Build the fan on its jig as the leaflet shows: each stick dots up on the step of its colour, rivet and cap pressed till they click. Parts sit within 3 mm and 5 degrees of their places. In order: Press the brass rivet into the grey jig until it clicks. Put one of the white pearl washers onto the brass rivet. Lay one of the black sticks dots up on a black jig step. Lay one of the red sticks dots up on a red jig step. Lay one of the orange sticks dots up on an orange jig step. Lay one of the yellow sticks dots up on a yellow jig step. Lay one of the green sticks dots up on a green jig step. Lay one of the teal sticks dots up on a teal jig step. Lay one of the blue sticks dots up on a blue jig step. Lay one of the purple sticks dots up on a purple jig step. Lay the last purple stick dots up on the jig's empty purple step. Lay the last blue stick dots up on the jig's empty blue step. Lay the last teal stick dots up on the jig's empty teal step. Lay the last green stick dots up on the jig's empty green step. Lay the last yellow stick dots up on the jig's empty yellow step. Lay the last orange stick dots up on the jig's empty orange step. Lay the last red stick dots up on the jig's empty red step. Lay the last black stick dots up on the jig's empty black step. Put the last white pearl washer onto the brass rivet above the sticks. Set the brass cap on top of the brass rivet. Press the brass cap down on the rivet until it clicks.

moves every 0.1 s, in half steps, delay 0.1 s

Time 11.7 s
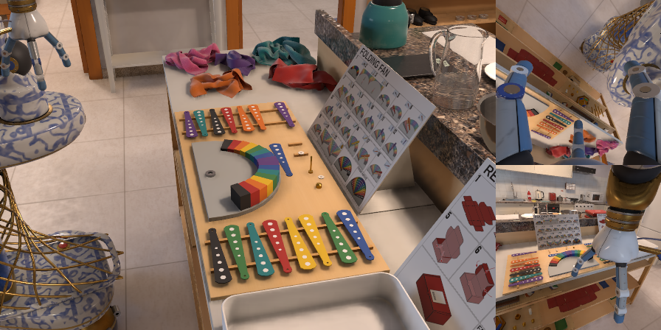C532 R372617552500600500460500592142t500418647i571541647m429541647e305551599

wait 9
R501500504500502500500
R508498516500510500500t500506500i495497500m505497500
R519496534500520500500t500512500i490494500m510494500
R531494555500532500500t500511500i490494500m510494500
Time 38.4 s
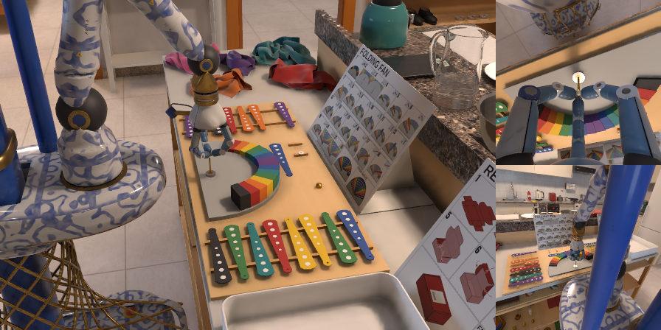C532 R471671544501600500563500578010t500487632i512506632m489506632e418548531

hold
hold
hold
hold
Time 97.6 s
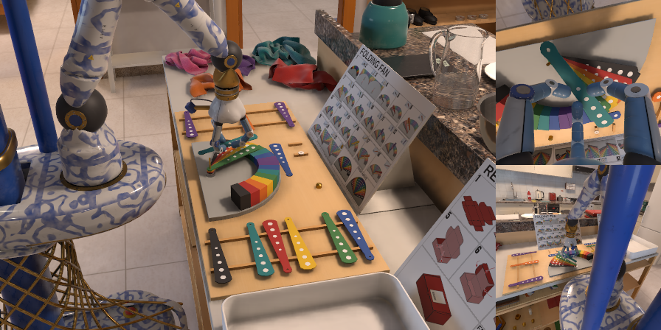C532 R482672555497600505549497587025t500479632i520510632m484507632e429552530

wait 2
R511500496
R521502492501500497500
R524506491
R520508490
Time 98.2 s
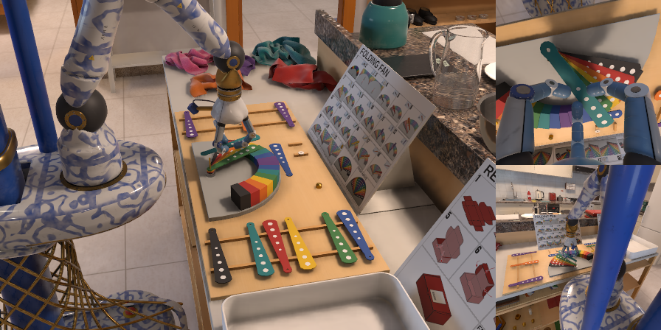C532 R484672554498600505548496587025t500479632i520510632m484507632e431552530

R512510493
R504510499
R500508500
R500506500
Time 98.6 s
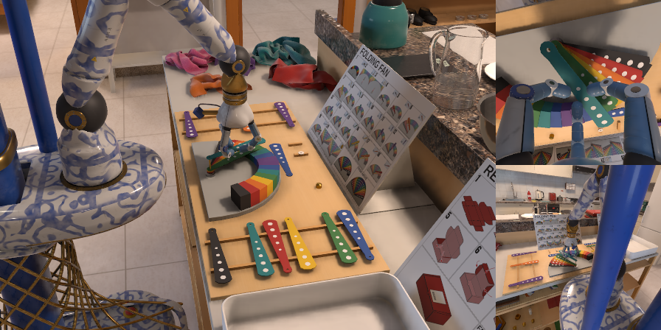C532 R487674553498600506548496587025t500479632i520510632m484507632e434553529

hold
hold
hold
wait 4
R500508500
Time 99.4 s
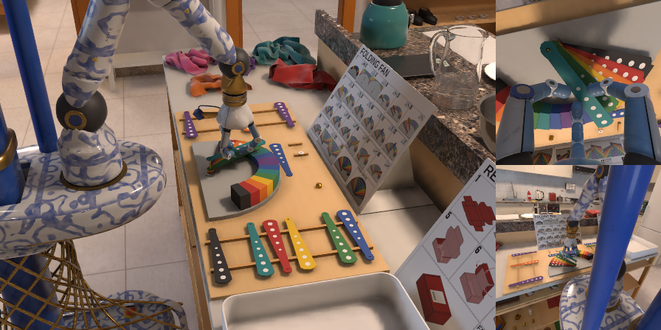C532 R487675553498600505548496587025t500479632i520510632m484507632e435554529

R500518500
R500524500
R500526500
R500518500
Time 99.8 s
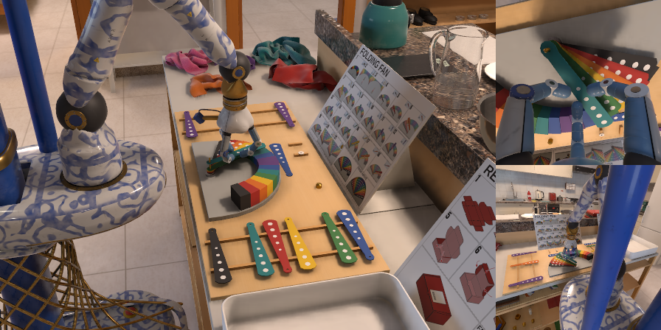C532 R487678553498600505548496587025t500479632i520510632m484507632e437555530

R500508500
hold
hold
hold
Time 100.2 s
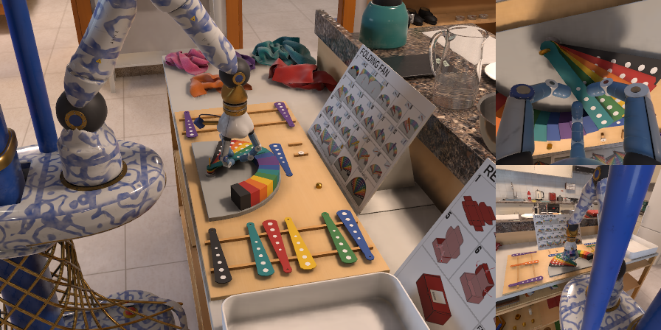C532 R487681553498600505549496587025t500479632i520510632m484507632e439556530

R500502500i495498498m503501499
Rt500498500i498500499m499503500
Rt500494501i502503500m494506501
Rt500492502i504503500m492507501
R502500499t500494501i504503500m492506501
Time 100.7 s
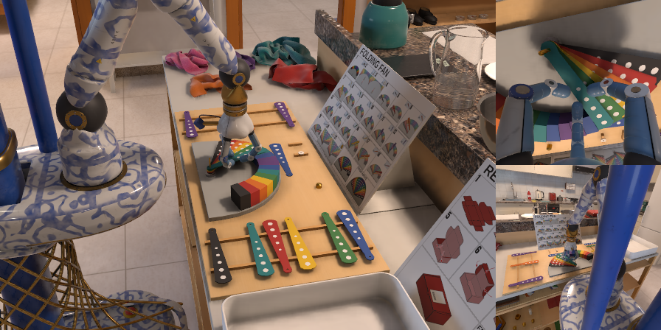C532 R487681553498600505549496587028t500477632i520511632m482509632e439556530

R503498497t500498500m496503500
R503488497500498500500m499501500
R506474493500496500500
R520458478500490500500
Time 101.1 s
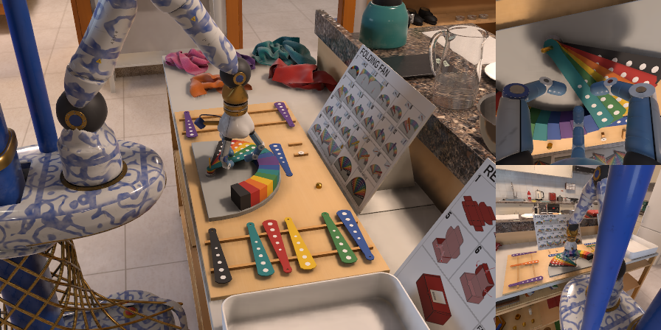C532 R487680552498600505548496588040t500472633i524514632m475515633e439556530

R540450458499482498500
R562462437499472498500
R577482420499462498500
R586494410499458496500
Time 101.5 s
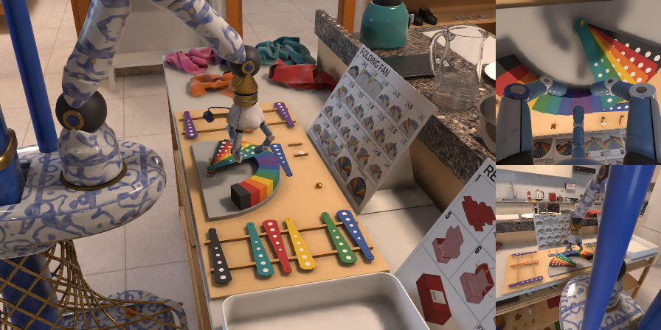C532 R496671544499600505535496593040t500472632i524514632m476514633e437555525

R587500408499458496500
R590500409497458497500
R590502409496456495500
R589502407498456494500
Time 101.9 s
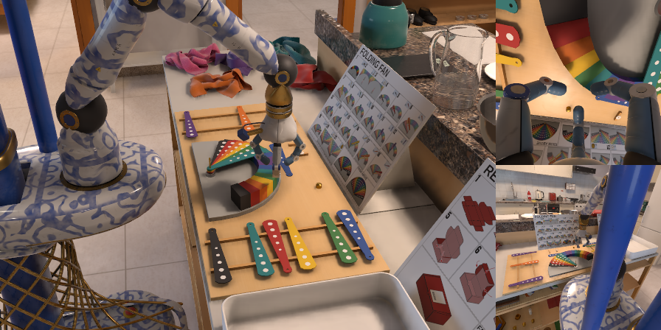C532 R515670524499600504504496600040t500472632i524514632m476514633e448562516

R587502408499458496500
R590500409497458497500
R590502409496456495500
R589510412496458495500
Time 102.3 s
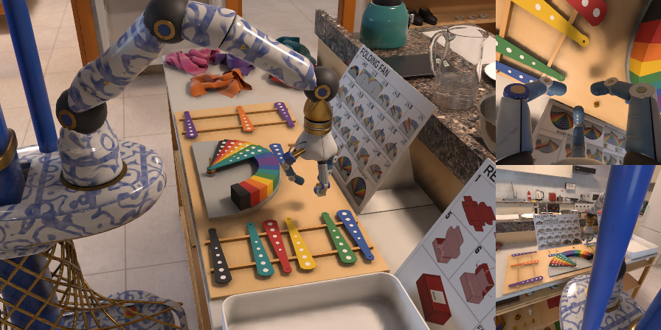C532 R535670504499600503471497596040t500472632i524514632m476514633e460575505

R584520416496462495500
R570536431497466497500
R553548448497474497500
R532540471497486497500
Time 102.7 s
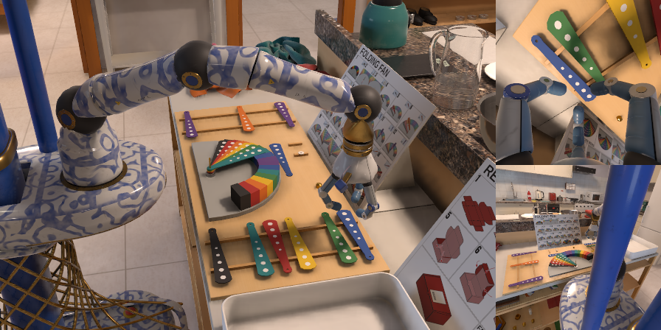C532 R552674485500600501444499583040t500472632i524514632m476514633e473598498

R515524488499494496500
R506510498
hold
hold
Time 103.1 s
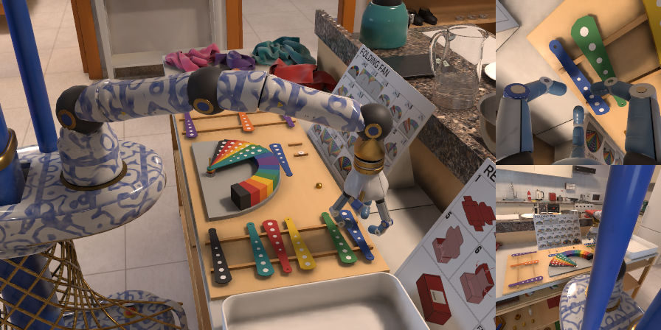C532 R556680481501600501438500579040t500472632i524514632m476514633e476608498

hold
hold
hold
hold
R500510500
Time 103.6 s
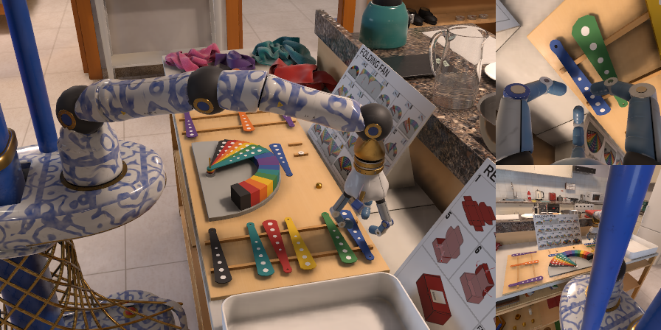C532 R557680481502600501439501579040t500472632i524514632m476514633e476607498

R497522499
R497528499499500503500
R499528498
R500520500
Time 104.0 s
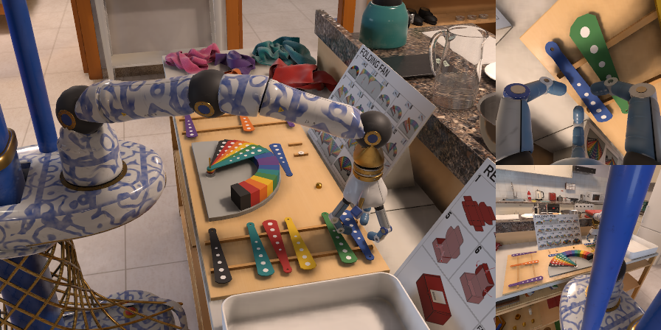C532 R556685481501600500439500579040t500472632i524514632m476514633e477609498

R500512500
hold
hold
hold
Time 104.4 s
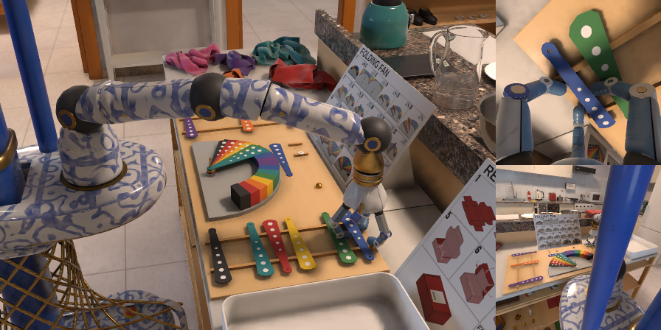C532 R556687481501600500439500579040t500472632i524514632m476514633e477611498

Rt500503500i498499500m502498500
Rt500505500i496498500m504497500
Rt500505500
Ri496498500m504498500
Rt500503500i496498500m504498500
Ri499499500m504498500
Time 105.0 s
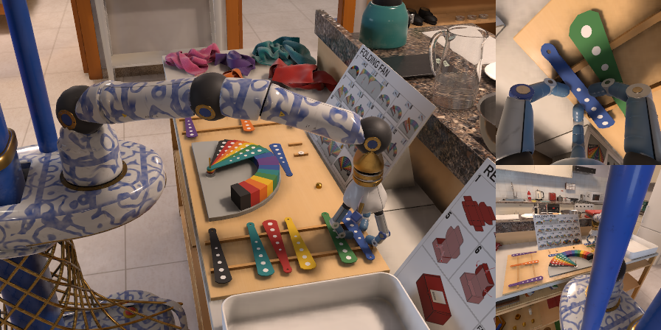C532 R556687481501600500439500579031t500477633i521512632m479512633e477611497

Rt500503500i501500500
Rt500501498i495497497m504498497
R498500501t500501498m504498497
R497486503500502500500t500502498i493496497m504498497
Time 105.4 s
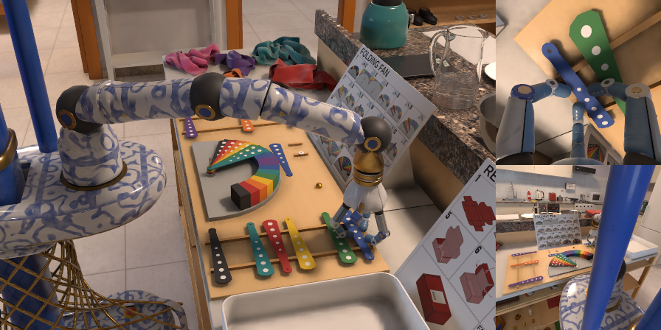C532 R556687481501600500439500579027t500479632i520512632m482509632e477611498

R492468507500506500500m504499498
R478442521500512500500
R461422538502520499500
R442426558503530501500
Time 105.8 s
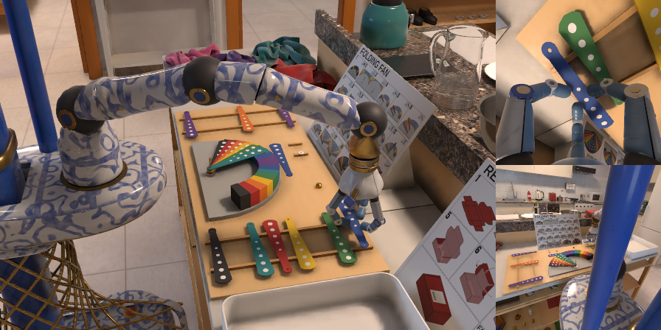C532 R553678485501600500444501583026t500479632i520511633m482508631e475602498

R428446571503536503500
R417472582503542503500
R407488590503548503500
R406496592501550504500
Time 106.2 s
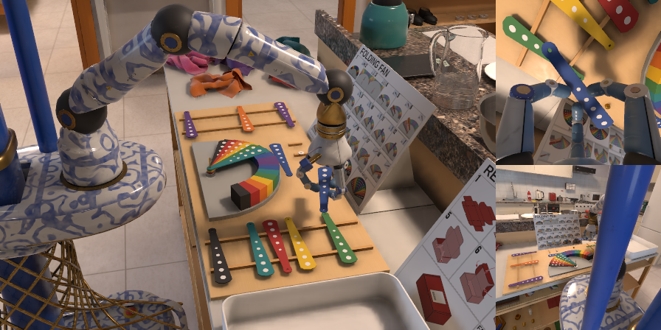C532 R537669501501600501470499595026t500479632i520511633m482508631e462578503

R406500592501548504500
R407500594504548505500
R405498595504550505500
R406498592504550505500
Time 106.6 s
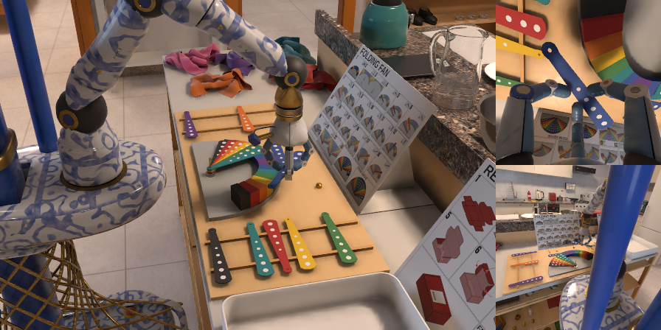C532 R516669521500600502507498600026t500479632i520511633m483508631e449563514

R406500592502548506500
R406500592502548506500
R412502590502548506500
R421506580501542504500
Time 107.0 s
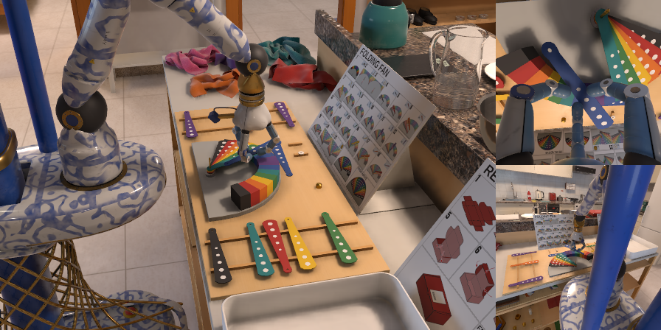C532 R495669541499600504543497590026t500479632i520511633m483508631e436554524

R434512565503534503500
R461514540503520503500
R485512516501508504500
R496506506
